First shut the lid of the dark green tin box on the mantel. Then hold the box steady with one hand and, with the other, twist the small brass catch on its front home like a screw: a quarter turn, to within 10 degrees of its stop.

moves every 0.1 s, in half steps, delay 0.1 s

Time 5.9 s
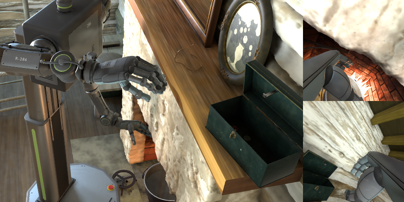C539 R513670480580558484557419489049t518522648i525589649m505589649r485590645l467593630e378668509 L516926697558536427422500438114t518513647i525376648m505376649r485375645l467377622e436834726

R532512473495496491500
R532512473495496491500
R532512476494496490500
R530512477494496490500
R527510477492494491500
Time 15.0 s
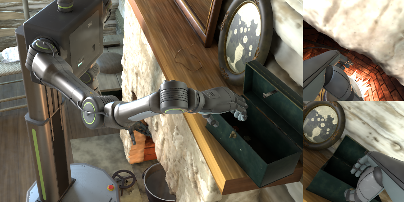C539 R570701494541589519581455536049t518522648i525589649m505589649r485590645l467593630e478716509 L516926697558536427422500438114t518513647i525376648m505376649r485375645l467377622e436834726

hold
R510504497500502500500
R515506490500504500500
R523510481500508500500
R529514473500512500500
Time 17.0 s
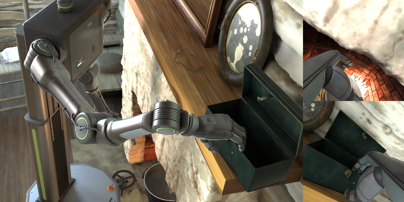C539 R569716479545589508587455517049t518522648i525589649m505589649r485591645l467593630e470731503 L516926697558536427422500438114t518513647i525376648m505376649r485375645l467377622e436834726

R467504486501510502500r500498499l500499500
R467504486500510500500
R467504486500510500500r500498499l500499500
R468504487500510500500
R470504489501510502500r500498500l500499500
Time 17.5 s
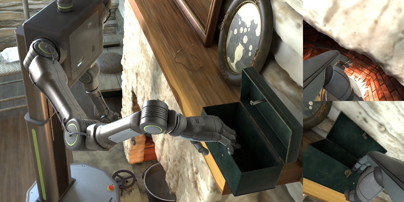C539 R562716476545589504588454511049t518522648i525589649m505589649r485590644l467592630e462735499 L516926697558536427422500438114t518513647i525376648m505376649r485375645l467377622e436834726

R475504492
R485504494501504502500
R497502500
R508498501
R513488502r500497500
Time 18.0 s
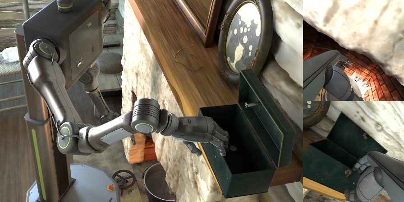C539 R558716475545589503589455508049t518522648i525589649m505589649r485590645l467592630e459736497 L516926697558536427422500438114t518513647i525376648m505376649r485375645l467377622e436834726

R515476503
R511464504r500499500
R508456504r500502500l500501500
R507448505500500497500
R506438508
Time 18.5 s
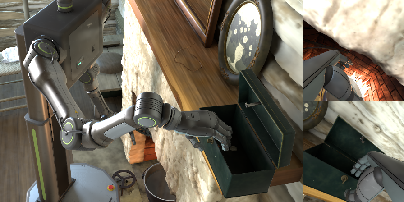C539 R559709475545589504589455508049t518522648i525589649m505589649r485589645l467592630e462730498 L516926697558536427422500438114t518513647i525376648m505376649r485375645l467377622e436834726

R510424512502496493500
R515410521502494490500
R523400530503490485500
R529394541503488479500
R539394549503484476500
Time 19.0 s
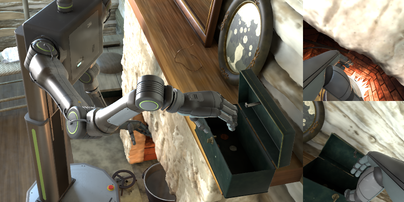C539 R562690480552585508584448511049t518522648i525589649m505589649r485590645l467592630e467719501 L516926697558536427422500438114t518513647i525376648m505376649r485375645l467377622e436834726

R544398555504482473500
R552406558505482472500
R556416560505482472500
R561438556505484475500
R560460549506488479500
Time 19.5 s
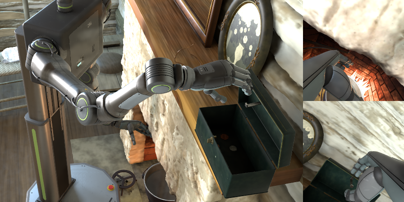C539 R572671492565574518571432520049t518522648i525589649m505589649r485590645l467592630e475709508 L516926697558536427422500438114t518513647i525376648m505376649r485375645l467377622e436834726

R551486535504492486500
R538500523502494490500
R525506511
hold
hold
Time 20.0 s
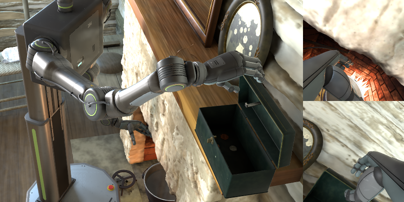C539 R579669497569569522565427521049t518522648i525589649m505589649r485590645l467592630e479709511 L516926697558536427422500438114t518513647i525376648m505376649r485375645l467377622e436834726

R506502500
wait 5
R506502498
hold
hold
hold
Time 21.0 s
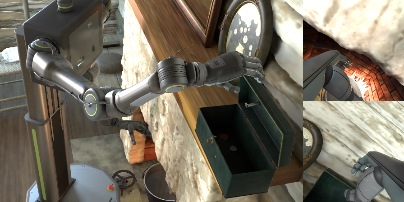C539 R579669497569569522565427521049t518522648i525589649m505589649r485590645l467592630e479709511 L516926697558536427422500438114t518513647i525376648m505376649r485375645l467377622e436834726

R511504501500504500500t500498500i500502500m500502500r500502500l500502500
R520510502500506500500t500495500i500505500m500506500r500506500l500505500
R532520504501508502500t500492500i500507500m500508500r500508500l500507500
R545528507501510502500t500494500
R555536509500510500500l500503500
